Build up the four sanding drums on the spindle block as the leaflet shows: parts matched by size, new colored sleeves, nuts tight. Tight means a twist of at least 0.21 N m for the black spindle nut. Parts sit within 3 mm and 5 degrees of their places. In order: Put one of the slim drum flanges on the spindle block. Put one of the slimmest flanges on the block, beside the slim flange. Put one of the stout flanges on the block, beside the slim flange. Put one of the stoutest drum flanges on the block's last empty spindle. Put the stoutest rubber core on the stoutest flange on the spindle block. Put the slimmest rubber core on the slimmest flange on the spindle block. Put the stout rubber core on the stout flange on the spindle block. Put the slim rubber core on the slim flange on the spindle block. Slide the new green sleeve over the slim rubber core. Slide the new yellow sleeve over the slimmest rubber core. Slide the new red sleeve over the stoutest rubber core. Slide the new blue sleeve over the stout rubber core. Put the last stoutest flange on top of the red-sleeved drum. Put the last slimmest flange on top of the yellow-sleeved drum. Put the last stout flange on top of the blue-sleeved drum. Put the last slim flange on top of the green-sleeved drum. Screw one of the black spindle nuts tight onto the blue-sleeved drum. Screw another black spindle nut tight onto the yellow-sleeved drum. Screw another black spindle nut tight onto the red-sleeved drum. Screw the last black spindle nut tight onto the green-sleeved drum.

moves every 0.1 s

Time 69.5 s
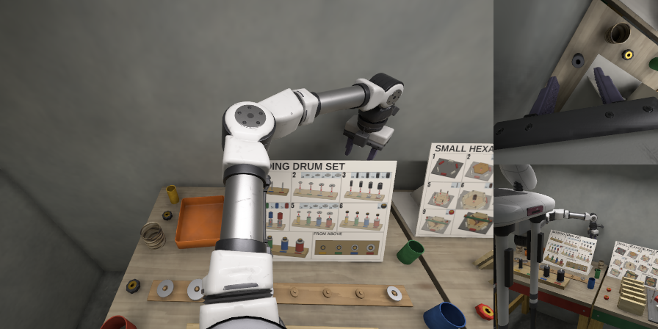C541 R593612378513598512567500426055e504556330 E500541

Re508464487
R500501500e510467486
Re512469486
Re514471485
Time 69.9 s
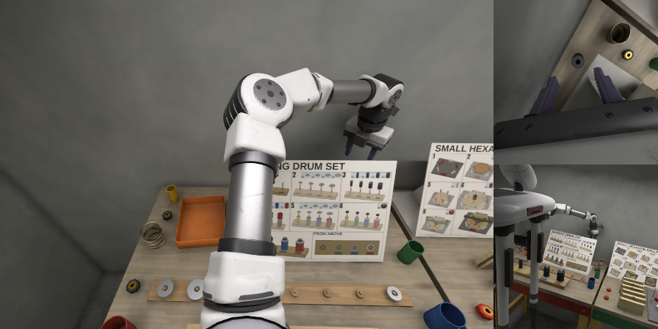C541 R593612378513598512567500426055e508542325 E500541

Re514474485
hold
Re505492495
hold
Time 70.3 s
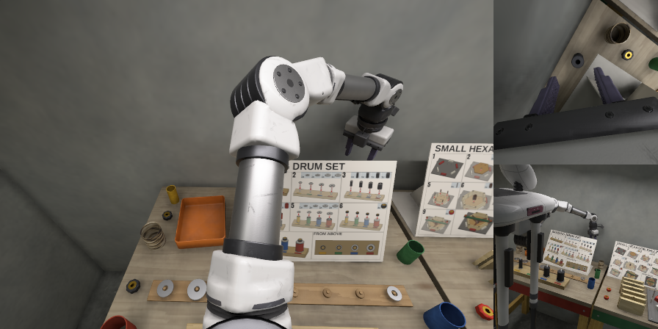C541 R593612378513598512567500426055e511536321 E500541

hold
hold
R500507500e497507504
R500516500e494515509
R499530500e492524514
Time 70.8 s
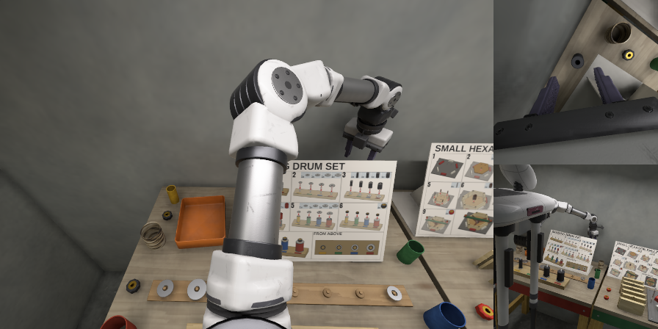C541 R593615378513598512567500426055e511538322 E500541

R500539500e492530516
R500545500e492536517
R500544500e492538516
R500535501e495529511
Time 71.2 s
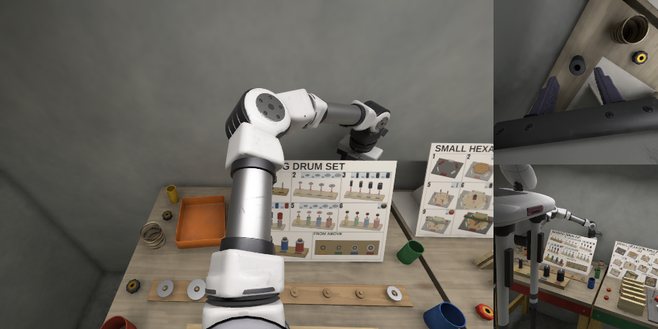C541 R593629378513598512567500426055e508551329 E500541

R500524500
R500512500
hold
hold
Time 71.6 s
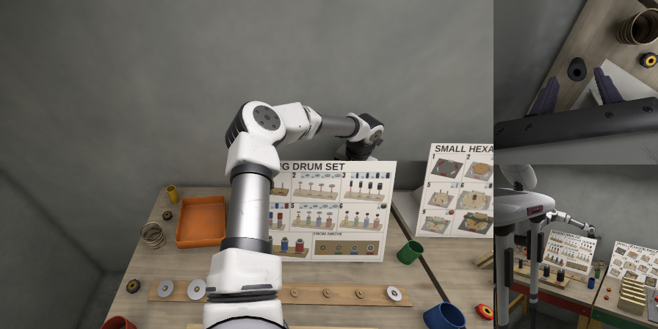C541 R593638378513598512567500426055e507556330 E500541

hold
R501506500500500500495
R502514501
R502523501
R502527501
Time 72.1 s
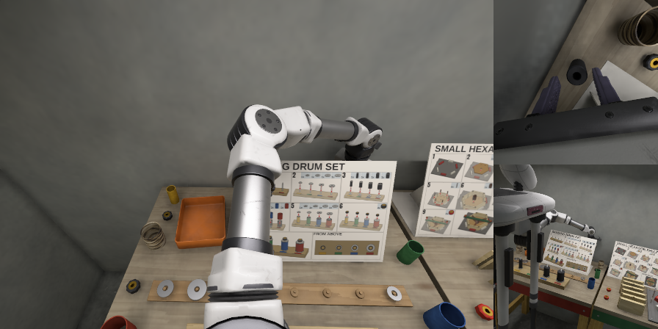C541 R594643378513598512567500426050e508559331 E500541

R501525500
R500518500
R500510500
hold
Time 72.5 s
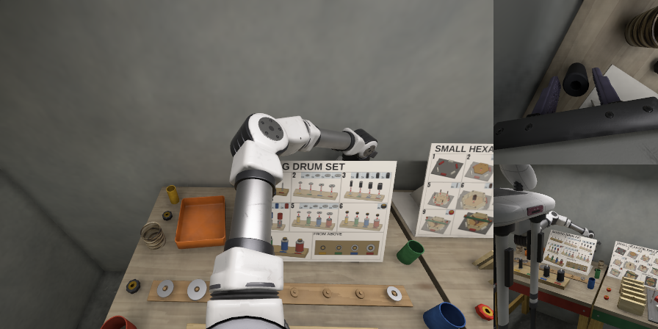C541 R594651378513598512567500426050e509563332 E500541

hold
hold
R500500500499500500480
hold
R500500500
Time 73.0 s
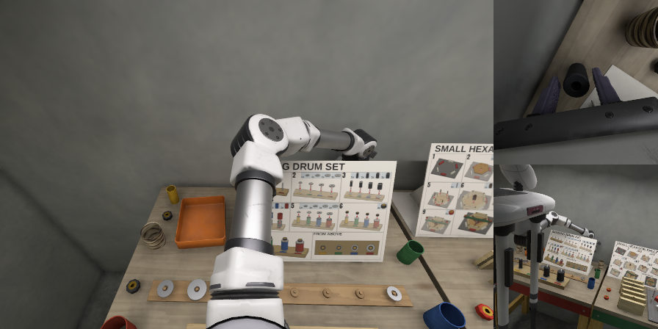C541 R594651378513598511567500426050e510563332 E500541

hold
hold
hold
R500495500
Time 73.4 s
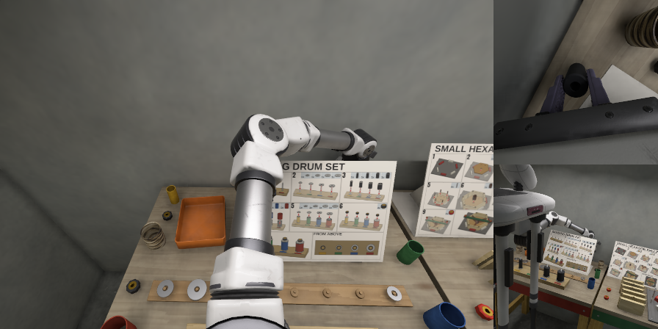C541 R594651378513598511567500426034e510563332 E500541

R500488500500500500496
R500474500
R500461500
R499450500
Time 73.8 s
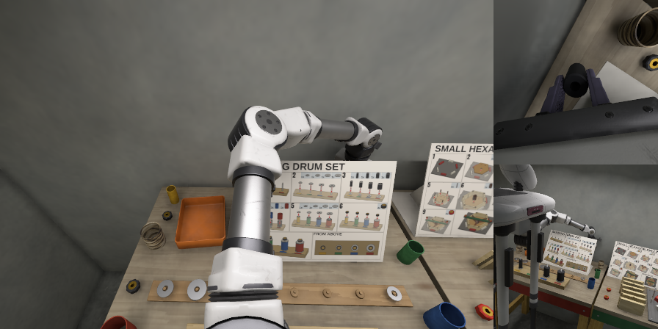C541 R594639378513598512567500426033e508558331 E500541

R500445499
R500443499e495481494
R501442499e495490496
R500443500e495499499
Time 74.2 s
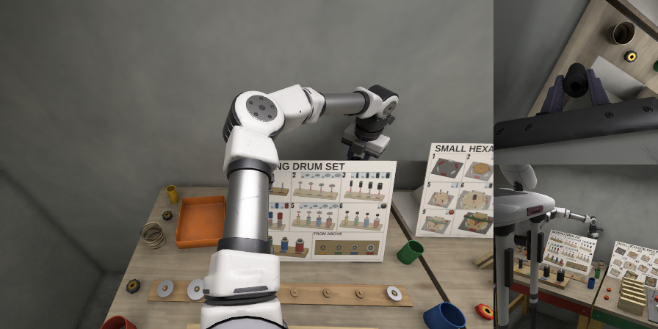C541 R594616378513598512567500426033e506550329 E500541

R500443501e499498499
R500443500e503495498
R500442500501501500500e506492497
R496444498501500500500e505494498
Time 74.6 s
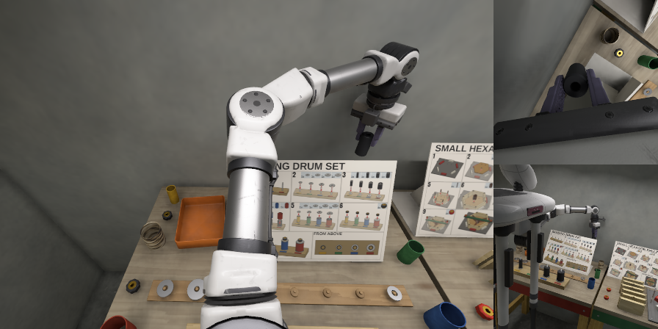C541 R594593378514598512567500426033e507549328 E500541

R489445497500498500500e500489496
R477453494500495501500
R463465489500493501500e470486494
R452479485500491500500e454495495
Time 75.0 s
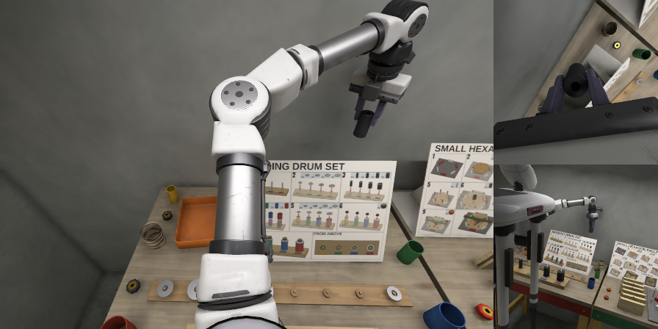C541 R583576375512598513572500431033e501544326 E500541

R446490485499490500500e446499493
R445498485499489500500e445498489
R445500483499489501500e446497485
R444501483500489501500
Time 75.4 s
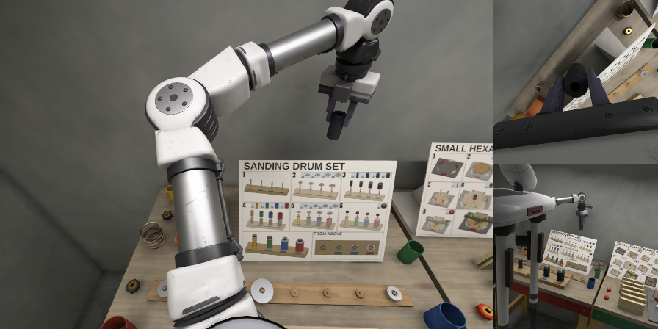C541 R561574369510598515582500442033e480543322 E500541

R444501483500490501500
R445502484499490500500
R448501484499490500500
R456501487499491500500
